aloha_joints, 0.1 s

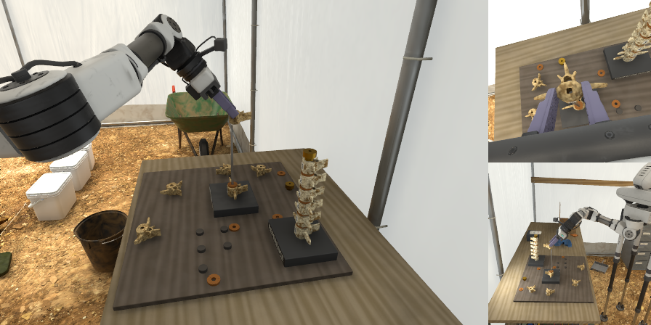R joints 72 100 -77 110 -114 87 73, 793 -205 283, 53 -37 -76, -58 -82 -1, 34. Torso joints 678. Base. Camera 293 -732 502, 64 62 -45, 70 -72 0
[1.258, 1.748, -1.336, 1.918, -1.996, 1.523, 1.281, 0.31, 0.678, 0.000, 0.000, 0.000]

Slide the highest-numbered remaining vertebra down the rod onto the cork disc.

[1.253, 1.747, -1.341, 1.938, -1.999, 1.531, 1.305, 0.21, 0.678, 0.000, 0.000, 0.000]
